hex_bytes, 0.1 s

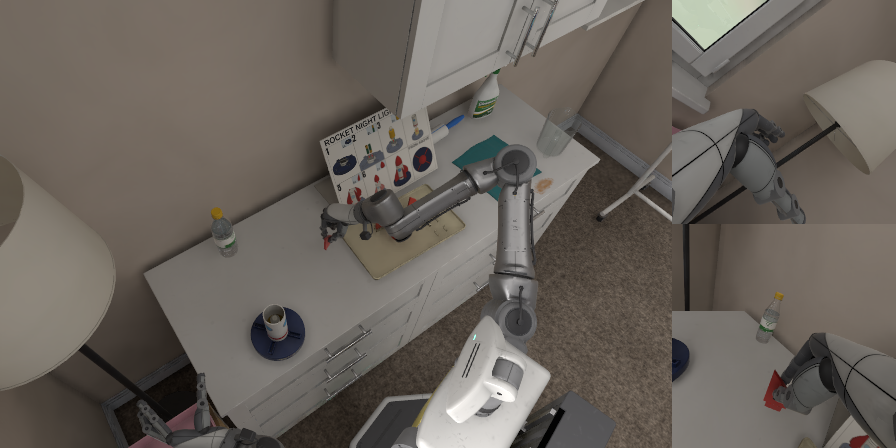R -2 1183 744, -24 97 -11, -87 -16 47, 0, tips 17 41 134, 18 57 135, 7 49 68, -11 47 60. L -318 1014 254, -49 -5 87, 87 3 49, 104, tips 9 10 133, 25 -112 135, 7 -113 135, -11 -113 131. Base. Camera 1333, 2 83 56, 100 -2 0

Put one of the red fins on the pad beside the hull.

94683885083A8757BEFFF800800800800800800800800800800800800800800800800800800000800800800800800800800800800800800800800800800
